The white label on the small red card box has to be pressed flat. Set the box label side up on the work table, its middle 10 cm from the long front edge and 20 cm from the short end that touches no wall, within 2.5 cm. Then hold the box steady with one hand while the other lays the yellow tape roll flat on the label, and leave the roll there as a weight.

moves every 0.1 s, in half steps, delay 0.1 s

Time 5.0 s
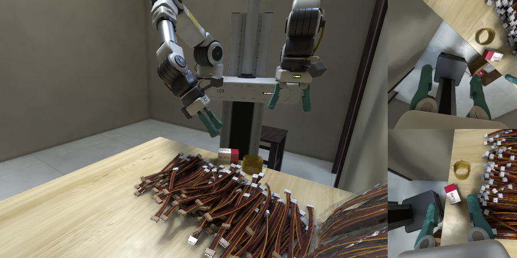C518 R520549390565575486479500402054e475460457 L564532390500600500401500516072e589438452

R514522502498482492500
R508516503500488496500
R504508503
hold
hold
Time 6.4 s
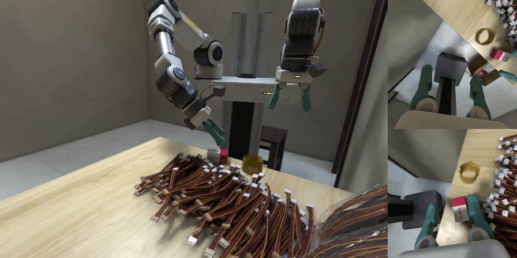C518 R522553390569572492488500401054e474466454 L564532390500600500401500516072e589438452

R501506497 L498500501496502502500
R502514495499502503500 L495504498492504502500
R502524495498502505500 L490506494487504502500
R502530495501502506500 L485508492483506502500
R502536495501502506500 L480510492478510504500
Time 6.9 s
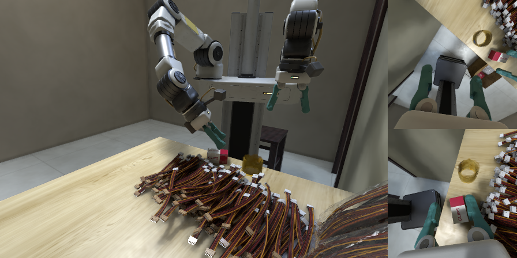C518 R522556389567573491488500401048e474467453 L562533389499600495402500518072e589438453

R503534496 L480512490474510506500
R502526499 L478510486472510507500
R500518500 L476512487472512507500
R501514502 L476512487473512509500
R501508502500500500481 L476512487473512509500
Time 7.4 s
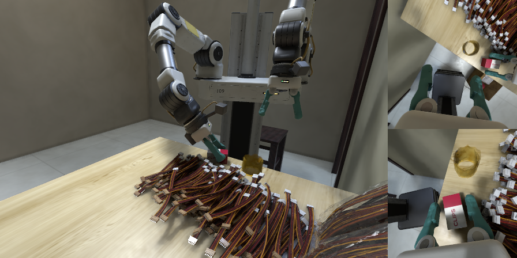C518 R522565388565575491487500401048e475473449 L555537386492595471404500528072e587437455

L476512487473510509500
L474512488472510511500
L475512490474512511500
L477514489474512511500
L477516489474510511500
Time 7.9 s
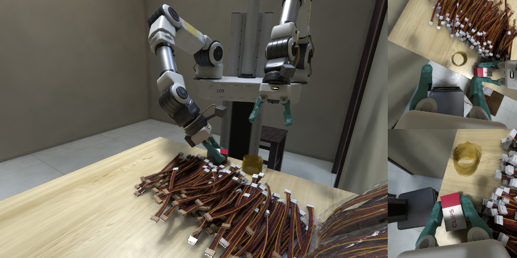C518 R522565388566575491487500401031e475473449 L549540382480585451407500538072e581439455

L477520489475510512500
L479522488475510512500
L483526488477510511500
L488526490480508510500
R501494502 L494524492486506507500
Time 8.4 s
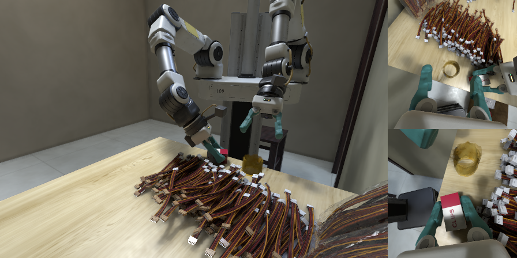C518 R522565388566575491487500401031e475473449 L543546379467571437411500546072e573444453

R501488502 L497522495491504504500
R501474502 L499514498495502503500
R503460501
R504456503
R501464502
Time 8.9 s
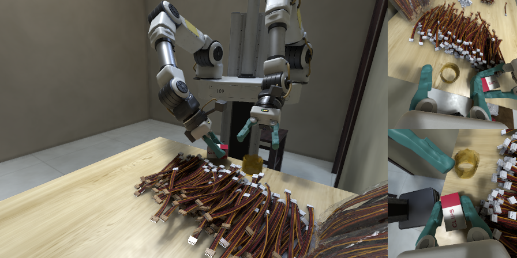C518 R522559388565575491487500401031e476468451 L541551377463564433413500549072e569449450

R501476502
R501488502500500500500 L501500502
hold
hold
hold
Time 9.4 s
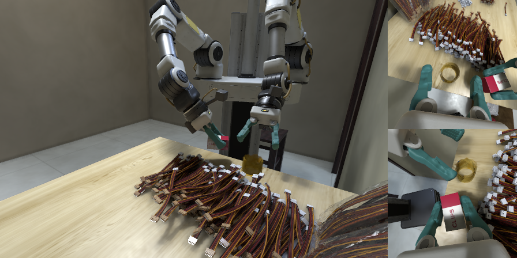C518 R522555388565575491487500401031e476466452 L541551377463564433413500549072e568449450

hold
hold
L504496503
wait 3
R490496498500504500500 L500502500
R478492495500510500500 L499506498
R457488490500518500500 L497512495
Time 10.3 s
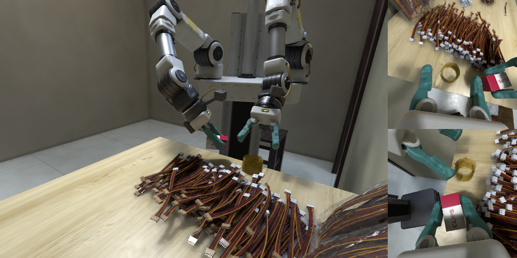C518 R520555387565575490485500401031e475466452 L542551377463564433413500549072e569449450

R438486488500524500500 L496518493
R421482483498530501500 L496526491
R408480481498534501500 L494530487
R403482479500536500500 L493528486
R404486478500538500500 L494524487
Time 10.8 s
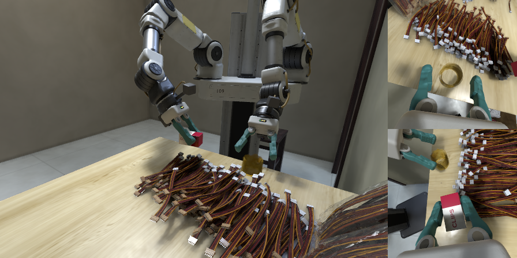C518 R498551382560575471457500410031e470464460 L540558374463564433413500549072e565456445

R405490480501538502500 L495520489
R403494479501538502500 L496516493
R404498480500536500500 L497510495
R406506481498536501500e488518499 L498506496500500500475
R433534486498526501500
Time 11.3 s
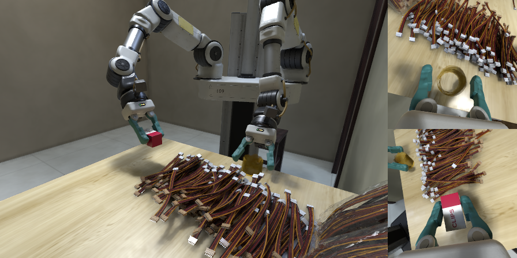C518 R474550377548575455432500427031e466466463 L538562371463564433413500549072e564460443

R462560492500516500500
R485562496 L503498501
R497550499499502503500
R504532503 L503498501
R504518503
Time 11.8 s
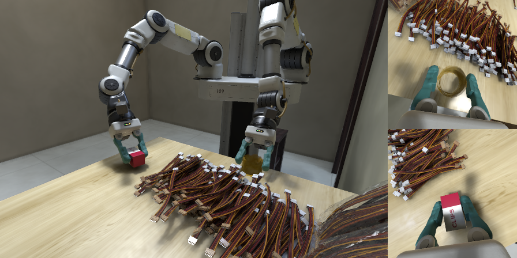C518 R466564375543575450424500434031e463476460 L538563371463565433413500549051e564460443

R504508503 L503498501498500501495
R503502501500500500512
hold
L501498502
hold
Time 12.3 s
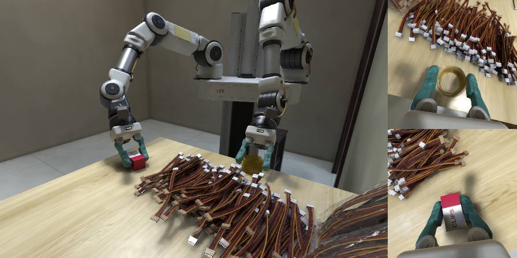C518 R466565375543575450424500435032e463477460 L538563371463564433413500549051e564460443

hold
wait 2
L503494501
L503490501
L501484502
L501478502
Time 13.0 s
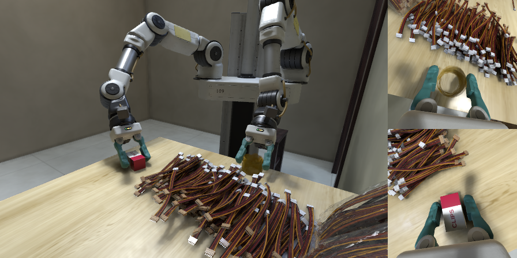C518 R466565375543575450424500435043e463477460 L538562371463564433413500549051e564459444

R500496504499500498500 L501468502
R497496508496500497500 L503462501
R493498512492500493500 L503454501
R489498519486500489500 L503452501
R485498523484500486500 L500456500
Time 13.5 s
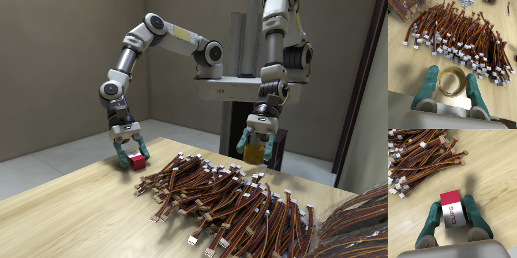C518 R465565376545573448424500434043e461478462 L538554371463564433413500549051e567453446

R483496524482500486500 L501464502
R486496518486500489500 L501474502
R490496512490500494500 L503482501
R496496506
R502498504499500498500
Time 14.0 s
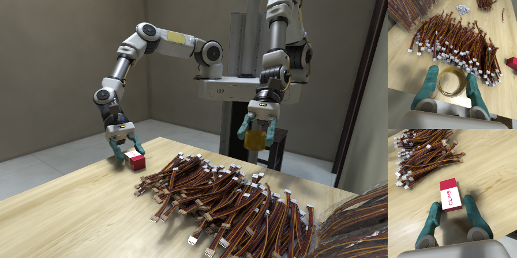C518 R461565381552561440424499435043e454484471 L538545371463564433413500549051e571448449

hold
R501498502500500500486 L501498502
hold
hold
hold
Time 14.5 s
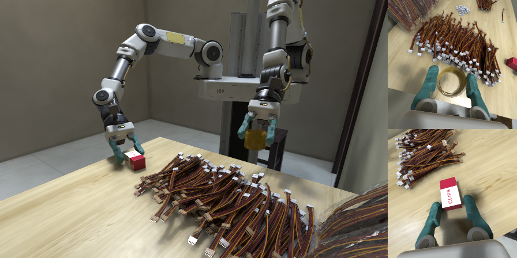C518 R461565381552560439424500435031e454485471 L538545371463564433413500549051e571448450

hold
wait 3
R503498501 L492498502
R503500501 L480498501500504500500
L465498502500508500500
L450496502500510500500
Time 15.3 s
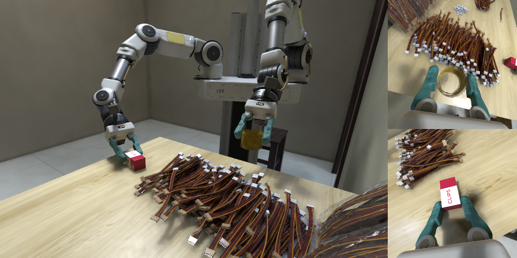C518 R461565381552560439424500435031e454485471 L534545371461564434414500551051e570449449

L429496501500512500500
L414496502500516500500
L405496502500518500500
L399496503501520502500
L394496503501522502500
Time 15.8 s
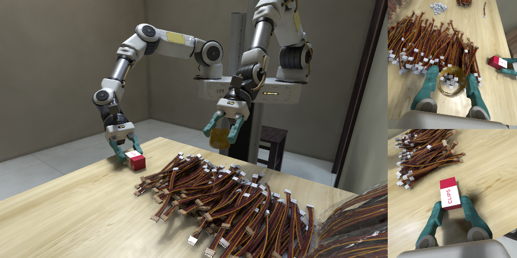C518 R461565381552560439424500435031e454485471 L510545371452565441422500563051e565454447

L394496503500520500500
L393494504500520500500
L393496504499522503500
L394498503499522503500
L399500503500518500500
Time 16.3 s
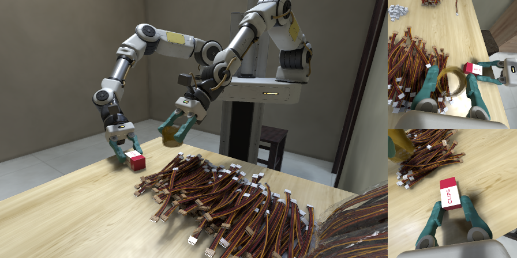C518 R461565381552560439424500435031e454485471 L482545372442565451436500576051e561467440

L410510508500514500500
L426522512499508503500
L447530515499504503500
L467534514
L483528511
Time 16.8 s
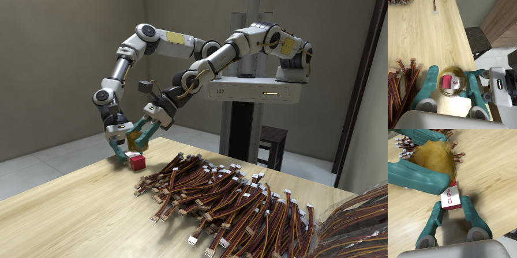C518 R461565381552560439424500435031e454485471 L464551374439565455441500581051e554486439

L494520505
L499512503
L502510504
L502504504
hold
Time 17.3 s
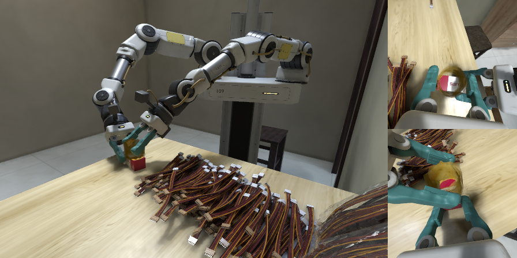C518 R461565381552560439424500435031e454485471 L462555375438565455441500581051e553490440

hold
L501500506
L499498507
L499500507
hold
hold
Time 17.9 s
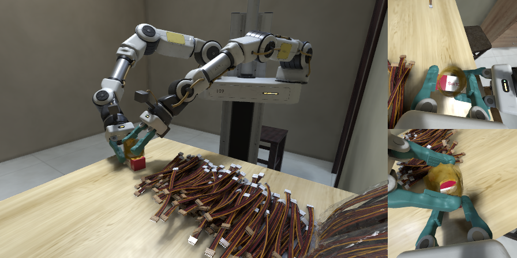C518 R461565381552560439424500435031e454485471 L462555375438564455441500581051e553490440

L502502504500500500511
hold
hold
hold
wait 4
L503494501
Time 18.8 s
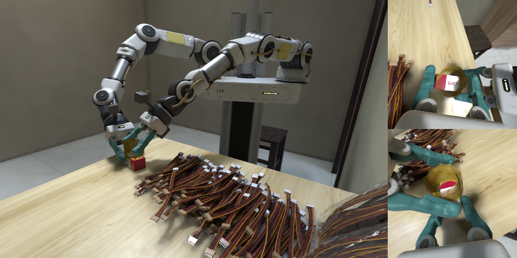C518 R461565381552560439424500435031e454485471 L462556376438565455441500581062e553490440

L503488501
L504480500
L511464499
R503500501500500500518 L520450495
L533442490
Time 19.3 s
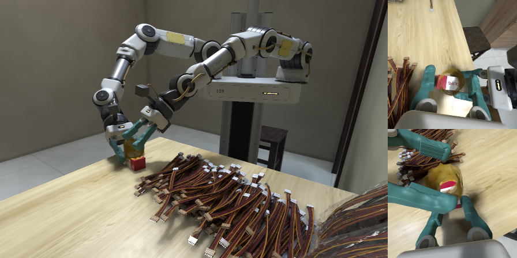C518 R461565381552560439424500435031e454485471 L464549375438564455441500581062e554483440

L547440486
L549440487
L547444488
L536458491
R500496504 L526470494
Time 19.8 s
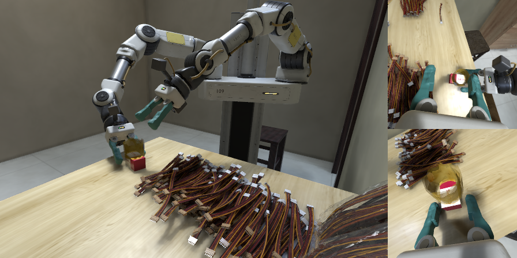C518 R461565381552560439424500435049e454485471 L475535371438564455441500581062e564468437

R496496506 L513484498
R493496512
R481492525
R471482536
R467456543
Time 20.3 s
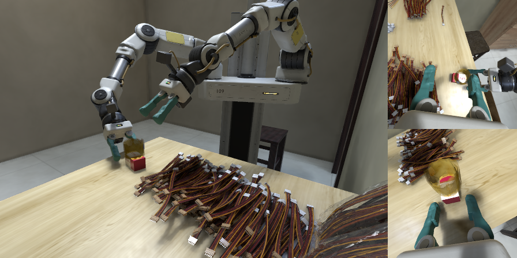C518 R457564386552560439424500435049e453483475 L476534371438565455441500581062e565467437

R469432542
R471424536
R477430529
R484446521
R492466515
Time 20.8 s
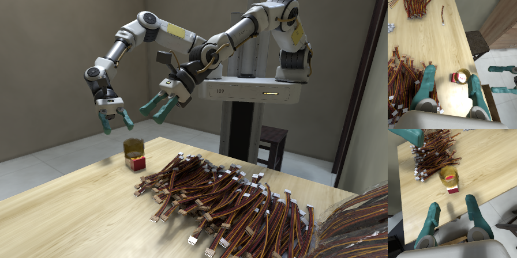C518 R450548394552560439424499435049e453473482 L476534371438565455441500581062e565467437

R497482508
hold
hold
hold
hold
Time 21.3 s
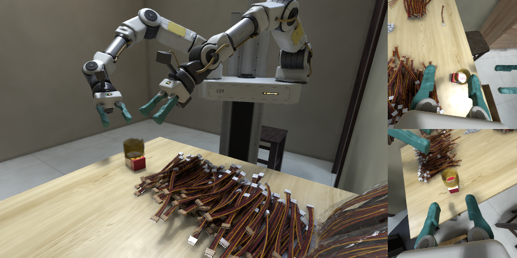C518 R449545395552560439424500435049e454470484 L476534371438565455441500581062e565467437

hold
hold
hold
hold
hold
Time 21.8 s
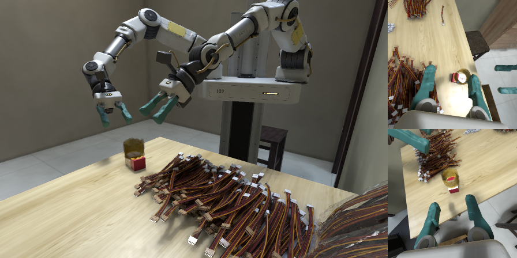C518 R449545395552560439424500435049e454470484 L476534371438565455441500581062e565467437

done
